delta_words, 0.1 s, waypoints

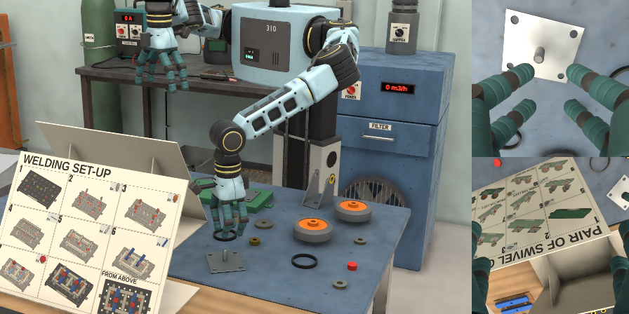R -178 311 1455, 0 100 0, 71 0 -70, 112, tips 19 -66 131, 19 66 131, -19 66 131, -19 -66 131. L -12 613 1279, 2 100 1, -39 -1 92, 26, tips 19 21 131, 19 -21 131, -19 -21 131, -19 21 131. Base. Camera 1495, 0 33 95, 100 -1 0

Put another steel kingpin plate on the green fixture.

R away 1 tipaway 0 L left 2 down 2 near 15 tipnear 1 cw 2 tipleft 1 close 1t500500500i500500500m500500500r500500500 B500500500
